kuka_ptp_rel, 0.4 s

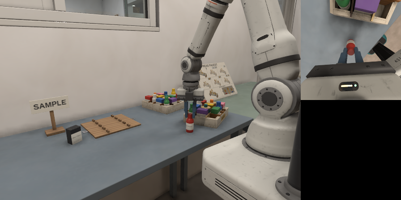R joints -4 14 138 0 29 54, 400 23 81, 0 0 -100, -77 -64 0, 21. Torso joints 521. Base. Camera -208 583 368, 83 -49 -25, -51 -86 -3

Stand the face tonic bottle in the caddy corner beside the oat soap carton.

PTP_REL {A1 0.12, A2 -2.21, A3 -0.54, A4 0.00, A5 2.71, A6 -0.11}
GRIP(0.0)
